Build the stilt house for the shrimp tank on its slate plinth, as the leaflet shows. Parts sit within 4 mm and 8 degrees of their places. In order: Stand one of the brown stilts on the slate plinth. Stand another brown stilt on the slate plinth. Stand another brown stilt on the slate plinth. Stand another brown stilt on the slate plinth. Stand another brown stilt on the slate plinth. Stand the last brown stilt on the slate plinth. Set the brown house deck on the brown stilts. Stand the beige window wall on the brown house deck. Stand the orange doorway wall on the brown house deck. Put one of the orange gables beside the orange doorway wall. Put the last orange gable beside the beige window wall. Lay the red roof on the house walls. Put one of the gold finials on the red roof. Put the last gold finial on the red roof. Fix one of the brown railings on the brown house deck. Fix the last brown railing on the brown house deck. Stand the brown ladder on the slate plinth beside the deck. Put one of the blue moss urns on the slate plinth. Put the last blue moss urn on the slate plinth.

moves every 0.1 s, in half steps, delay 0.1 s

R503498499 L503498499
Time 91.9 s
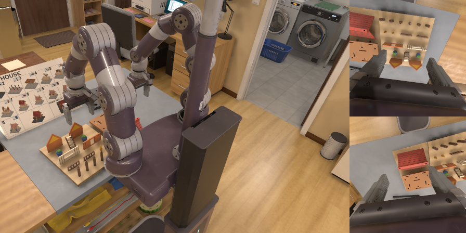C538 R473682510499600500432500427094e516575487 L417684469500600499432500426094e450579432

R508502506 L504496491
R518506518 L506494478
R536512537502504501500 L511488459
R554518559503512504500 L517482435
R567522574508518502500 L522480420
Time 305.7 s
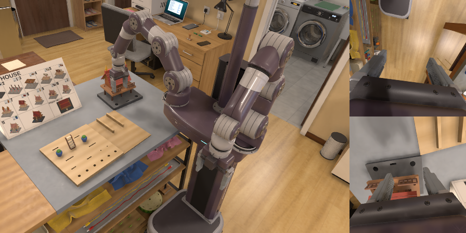C538 R438717575502600499430501429069e468604547 L547678398500600500573500431094e580573436

R455506403
R457506404
R457504404500498500500
R455504403500496500500
R454506405
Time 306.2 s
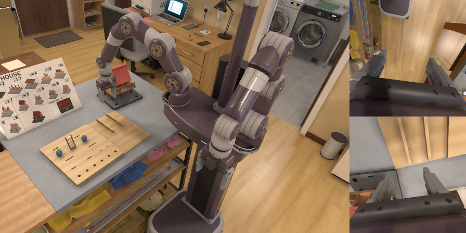C538 R427719552502600500431501427069e461604535 L547678398500600500573500431094e580573436

R454506405499498502500
R457504404499498502500
R457504404499496502500
R456504406
R454506405
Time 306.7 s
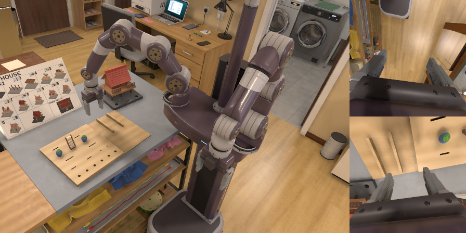C538 R414720526502600500433502425069e454607519 L547678398500600500573500431094e580573436

R454506405499498502500
R454506405499496502500
R456508406
R459514410496498500500
R462518416494498499500
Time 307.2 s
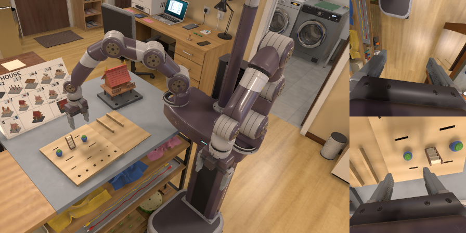C538 R400723498502600500435502424069e447617501 L547678397500600500573500431094e580573436

R471518435495498502500
R483516461
R492508483
hold
hold
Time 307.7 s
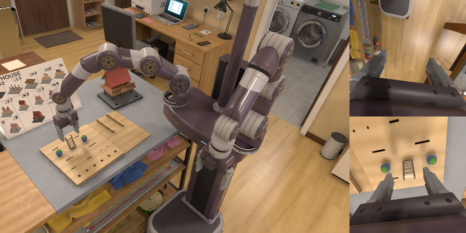C538 R395727486502600498436500423069e445623496 L547678397500600500573500431094e580573437

hold
hold
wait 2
R504498502
hold
hold
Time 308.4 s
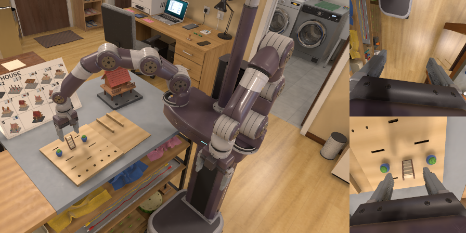C538 R395727486502600497436499423069e445623496 L547678397500600500573500431094e580573436

hold
R503508499500500500477
R503518499
R501528498
R500532500
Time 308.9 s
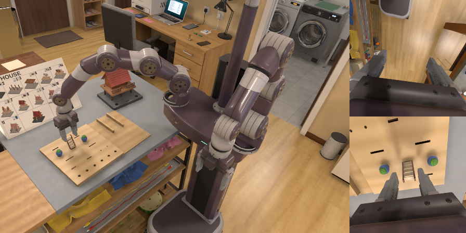C538 R395731486502600498436500423046e444626496 L547678397500600500573500431094e580573436

R502528501
R502516501
R503506499
hold
hold
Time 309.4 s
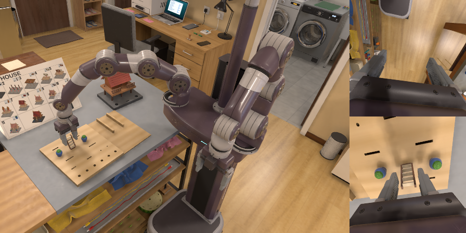C538 R394736486502600497436499423046e443630496 L547678397500600500573500431094e580573437

hold
R502498501498500499460
R502498501498500499460
R502498501500500500465
hold
R503498499
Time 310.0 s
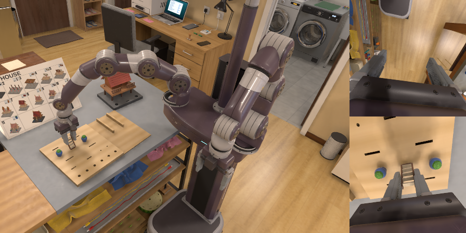C538 R394736486503600497436499423031e443630496 L547678398500600500573500431094e580573436

R504494497503500504500
R505488498506500505500
R504480497
R503474499
R502468501
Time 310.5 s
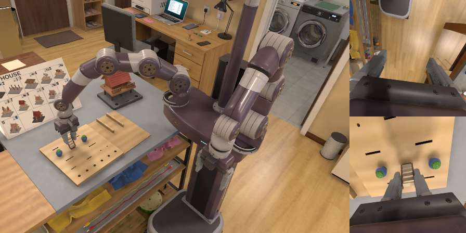C538 R395733486500600500436500423031e444627495 L547678397500600500573500431094e580573437

R503462504
R510454516
R517448535
R528454562500502500500
R539464585
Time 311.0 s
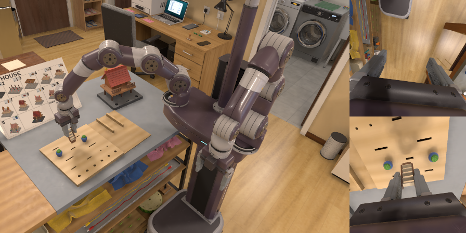C538 R397722491500600500436500423031e448615500 L547678397500600500573500431094e580573436

R544478594500504500500
R549488598e514462555 Le500502500
R549496596501502498500
R551500597501502498500
R552502596503504499500
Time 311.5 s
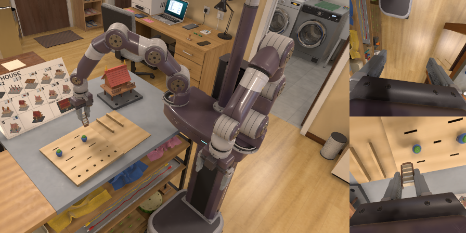C538 R409718517500600499434499425031e453606515 L547678398500600500573500431094e580574436

R552502596
R554502596500502500500
R554502596500504500500
R552504596
R552504596503502499500
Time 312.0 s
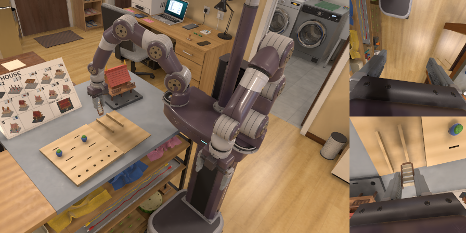C538 R423719543499600499431499427031e460604532 L547678398500600500573500431094e580574436

R552504596503504499500
R552504596
R552504596501502498500
R551504597501504498500
R551506597
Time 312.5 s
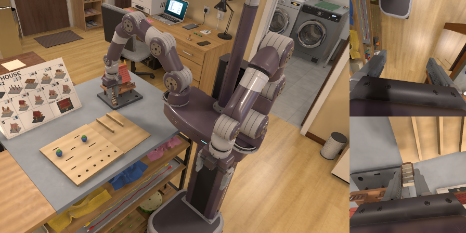C538 R435720566500600499430499429031e466605545 L547678398500600500573500431094e580574436

R550508595502502501500
R548518591502504501500
R542528580
R526534548
R511534519503500499500
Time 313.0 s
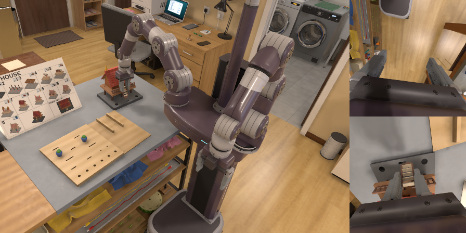C538 R448725591500600499428499431031e474611560 L547678398500600500573500431094e580574436

R503522504
hold
hold
hold
hold
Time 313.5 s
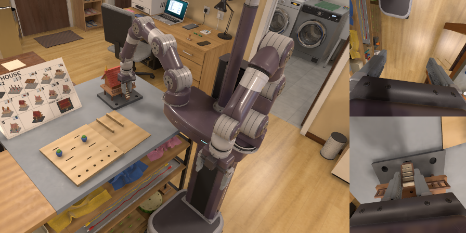C538 R449730593500600500428500431031e474615562 L547678398500600500573500431094e580574436

hold
R499498497
hold
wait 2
R501504498501498503500
R502508496
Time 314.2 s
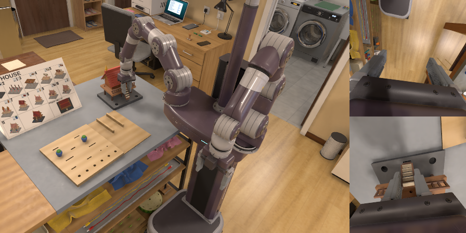C538 R449730593500600500428500431031e473615562 L547678398500600500573500431094e580574437

R502508496501498503500
R501506498
R501508498
R501510498
R501514498
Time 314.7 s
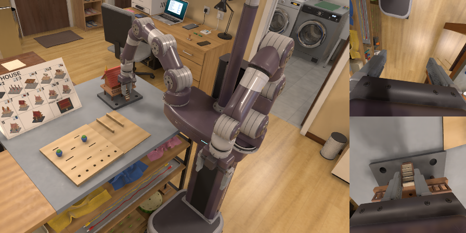C538 R449732593498600500429499430031e473616563 L547678398500600500573500431094e580574437

R501518498
R501512498
hold
hold
R501498498500500500512
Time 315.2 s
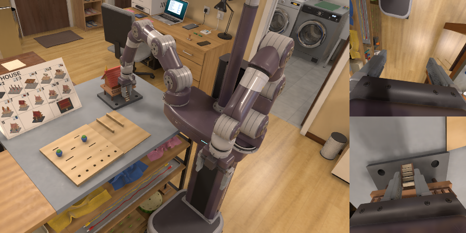C538 R449736593498600500429499430031e473619564 L547678398500600500573500431094e580574437

hold
hold
R501498498
R501496498
R501486498
R501474498
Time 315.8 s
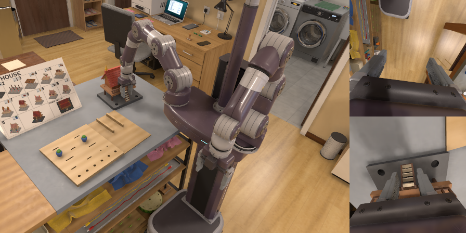C538 R449735593498600500429499430043e473618564 L547678398500600500573500431094e580574437

R503462499
R500454496
R488454474503500499500
R476460449504498502500
R464476426506498505500
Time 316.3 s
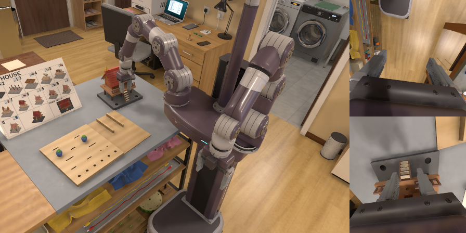C538 R446724588498600502429500429043e473609557 L547678398500600500573500431094e580574437

R455490412507498508500
R451498404506498512500
R451502402503498512500
R451504404501498512500
R451506404501498512500
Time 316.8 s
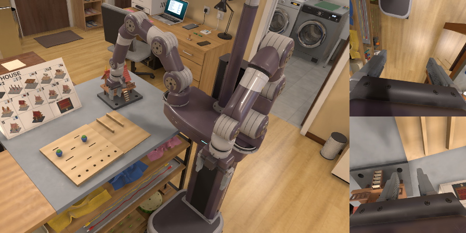C538 R433724563489599507430497428043e466604541 L547678398500600500573500431094e580574437

R452504404506498510500
R454504405512498508500
R452504404512498508500
R454504405509498509500
R452504404506498510500
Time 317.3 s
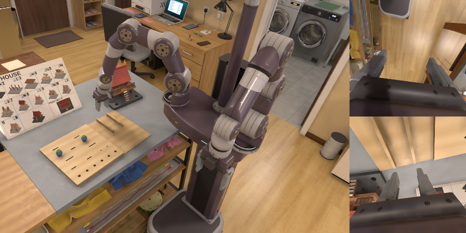C538 R419725537481597516432499427043e463608520 L547678397500600500573500431094e580574437

R452504406506498510500
R451504408506496510500
R452504406506496510500
R453504407506498510500
R452504406508498511500
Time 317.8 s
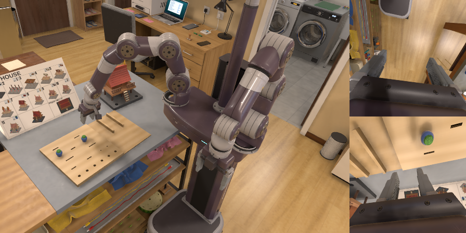C538 R407726514474594522434499425043e463615506 L547678398500600500573500431094e580574437

R452504406506498510500
R452504406507496508500
R453504407507496508500
R452506409506498510500
R452510409506498510500
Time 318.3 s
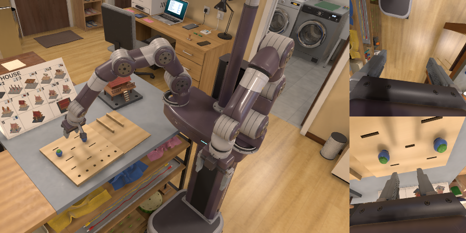C538 R392728486466589529435500424043e458628486 L547678397500600500573500431094e580574437

R456514415506496510500
R469518439
R482516463500498504500
R492508485
R499502497
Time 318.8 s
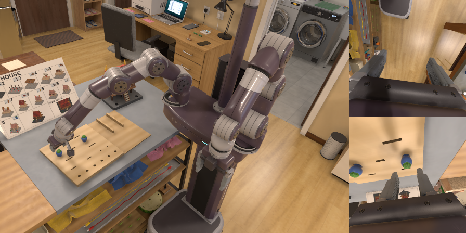C538 R384732471461587531436499423043e456639477 L547678397500600500573500431094e580574437

hold
R502498501500500500500
hold
hold
hold
